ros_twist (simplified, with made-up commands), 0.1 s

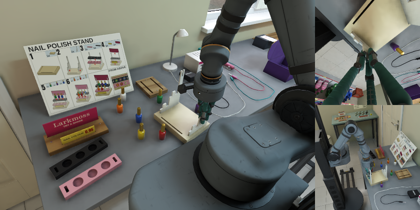R 308 -226 79, 2 -18 -98, 99 14 0, 13. Base. Camera -16 258 582, 61 -47 -64, -56 -82 8

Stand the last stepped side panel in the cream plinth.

twist: {linear: {x: 0.000, y: 0.000, z: 0.000}, angular: {x: 0.00, y: 0.00, z: 0.00}}
gripper: {position: 0.027}
cmd_vel: {linear: {x: 0.000, y: 0.000}, angular: {z: 0.00}}
